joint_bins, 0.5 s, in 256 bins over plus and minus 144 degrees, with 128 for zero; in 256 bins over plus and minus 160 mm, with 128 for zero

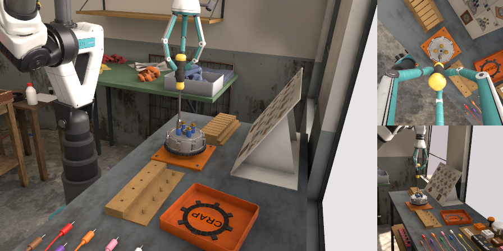R joints 148 23 -112 105 139 -84 132, 477 -31 298, -3 -1 -100, 45 -89 0, 26, tips 0 -23 198, 11 9 196, -19 9 199. Torso joints 297. Base. Camera 848 -803 482, -37 84 -40, 91 42 4

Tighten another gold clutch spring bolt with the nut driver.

126 129 132 127 126 124 114 16 128 128 128 129 127 128 130 130 128 128 128 128 128
